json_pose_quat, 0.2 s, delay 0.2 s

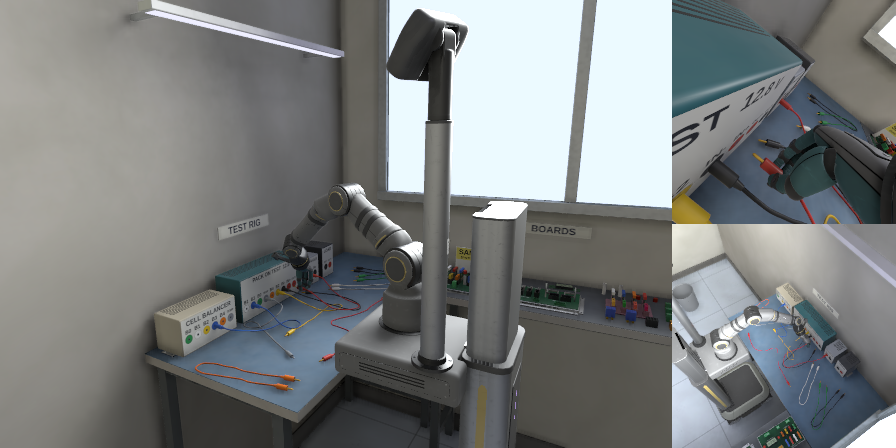R 555 -221 52, 16 4 -99, -3 -100 -5, 6, tips 13 30 104, 17 49 105, 3 48 104. Base. Camera -328 995 625, 50 -84 -22, -86 -51 -2
{"arm": {"position": [0.555, -0.221, 0.052], "rotation": [0.023, -0.996, 0.018, -0.078], "gripper": 0.006, "thumb": [0.013, 0.030, 0.104], "index": [0.017, 0.049, 0.105], "middle": [0.003, 0.048, 0.104]}, "base": [0.000, 0.000, 0.000]}

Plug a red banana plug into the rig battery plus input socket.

{"arm": {"position": [0.573, -0.220, 0.052], "rotation": [0.026, -0.998, 0.028, -0.055], "gripper": 0.000, "thumb": [0.015, 0.050, 0.096], "index": [0.017, 0.036, 0.099], "middle": [0.004, 0.043, 0.102]}}
